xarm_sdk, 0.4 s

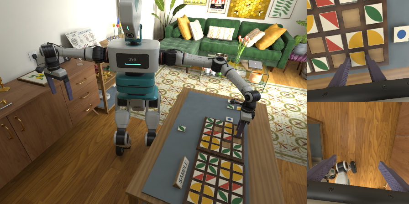R 350 -390 241, 0 0 -100, -42 -91 0, 128. L 382 673 45, 0 0 -100, -94 34 0, 47. Base. Camera 1221 170 818, -82 -3 -57, -5 100 2
right.set_servo_cartesian([349.6, -390.0, 240.6, -179.9, 0.2, -25.0])
right.set_gripper_position(850)
left.set_servo_cartesian([382.3, 673.3, 44.8, 180.0, 0.1, -109.7])
left.set_gripper_position(314)
base.move(0.0, 0.0, 0.0)

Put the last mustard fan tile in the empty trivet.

left.set_servo_cartesian([353.2, 685.5, 62.9, 180.0, 0.1, -100.8])
left.set_gripper_position(367)
